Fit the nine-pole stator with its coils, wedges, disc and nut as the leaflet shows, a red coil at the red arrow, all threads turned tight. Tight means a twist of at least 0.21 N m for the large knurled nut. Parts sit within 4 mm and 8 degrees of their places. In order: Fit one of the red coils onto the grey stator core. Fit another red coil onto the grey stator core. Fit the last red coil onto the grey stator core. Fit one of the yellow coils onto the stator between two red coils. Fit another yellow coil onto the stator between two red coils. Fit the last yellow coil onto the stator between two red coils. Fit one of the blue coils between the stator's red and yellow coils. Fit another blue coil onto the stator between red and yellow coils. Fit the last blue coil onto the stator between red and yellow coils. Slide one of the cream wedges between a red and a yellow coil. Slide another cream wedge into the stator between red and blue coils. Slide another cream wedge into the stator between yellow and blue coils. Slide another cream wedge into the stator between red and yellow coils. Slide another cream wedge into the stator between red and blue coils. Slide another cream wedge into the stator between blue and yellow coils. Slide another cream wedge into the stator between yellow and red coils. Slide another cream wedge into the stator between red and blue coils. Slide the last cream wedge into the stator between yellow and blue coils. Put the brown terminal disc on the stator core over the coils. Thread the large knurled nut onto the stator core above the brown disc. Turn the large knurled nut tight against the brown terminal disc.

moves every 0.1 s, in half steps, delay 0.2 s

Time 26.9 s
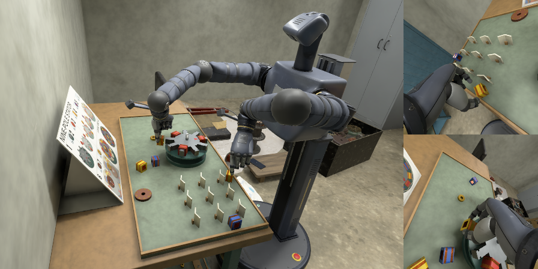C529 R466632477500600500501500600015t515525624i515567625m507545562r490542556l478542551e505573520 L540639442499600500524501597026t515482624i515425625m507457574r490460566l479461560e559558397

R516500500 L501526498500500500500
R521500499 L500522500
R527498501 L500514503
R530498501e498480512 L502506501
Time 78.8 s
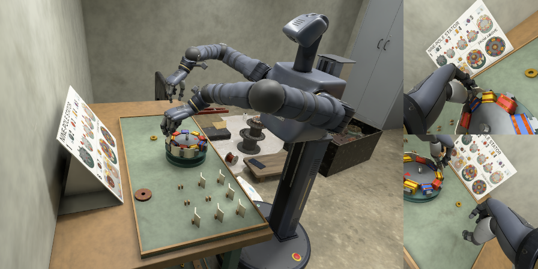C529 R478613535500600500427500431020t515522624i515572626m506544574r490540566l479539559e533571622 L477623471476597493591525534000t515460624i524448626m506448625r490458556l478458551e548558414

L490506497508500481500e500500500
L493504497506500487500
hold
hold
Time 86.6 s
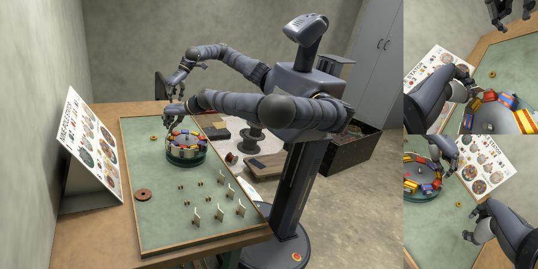C529 R478613534500600500427500431020t515522624i515572626m506544574r490540566l479539559e533572622 L478623483475596510588527461000t515459624i524447625m506447625r490458556l478458551e553563403

L503502500
L501502498500500497500
L494506501494500488500
L489506504492500481500e487464536
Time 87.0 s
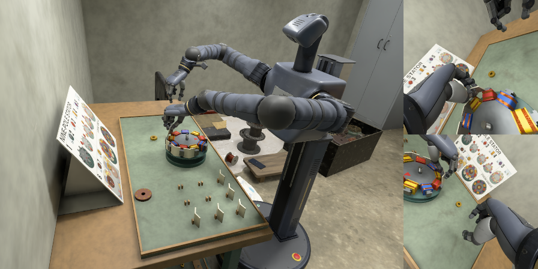C529 R478613535500600500427500431020t515522624i515572626m506544574r490540566l479539559e533572622 L478624483475596510588527461000t515459624i524447625m506447625r490458556l478458551e553564403

L492502504496500486500
hold
hold
L501498498500500500500
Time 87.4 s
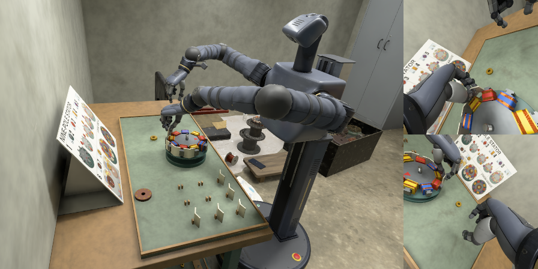C529 R478613535500600500427500431020t515522624i515572626m506544574r490540566l479539559e533572622 L477625484484599506590517461000t515459624i524447625m506447625r490458556l478458551e551559407

hold
hold
L497506503496500492500
L493512502491498485500
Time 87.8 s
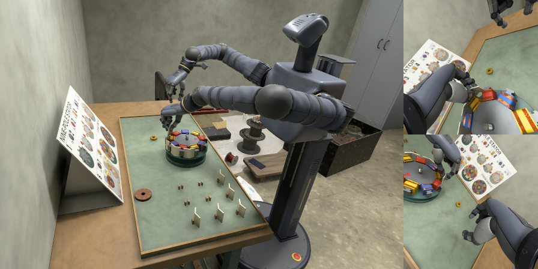C529 R478613535500600500427500431020t515522624i515572626m506544574r490540566l479539559e533572622 L477624484484599506590517461000t515459624i524447625m506447625r490458556l478458551e551559407

L493518502493498487500
L496522502495500491500
L500522500
L500518500500500497500
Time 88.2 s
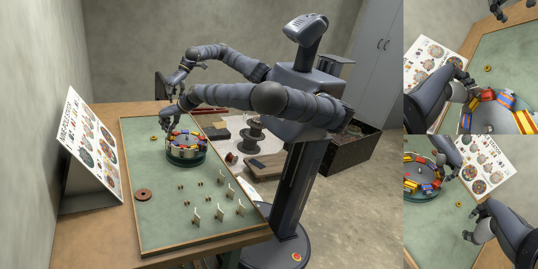C529 R478613535500600500427500431020t515522624i515572626m506544574r490540566l479539559e533572622 L476628484493600501592507461000t515459624i524447625m506447625r490458556l478458551e549559412

L500512500
L500506500
hold
hold
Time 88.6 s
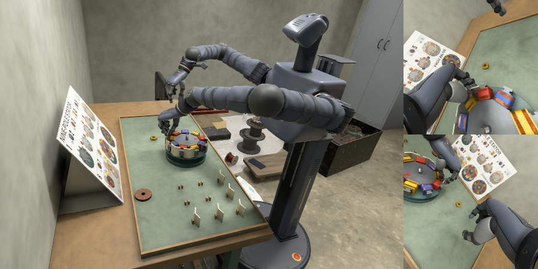C529 R478613535500600500427500431020t515522624i515572626m506544574r490540566l479539559e533572622 L476631484495600501592505461000t515459624i524447625m506447625r490458556l478458551e548561413

hold
L501502498t500494498i499503499m500504498
Lt499500500i500501500m500501500
L500502500t500502500i500498500m500498500
L500500500t500502500i500497500m500497500
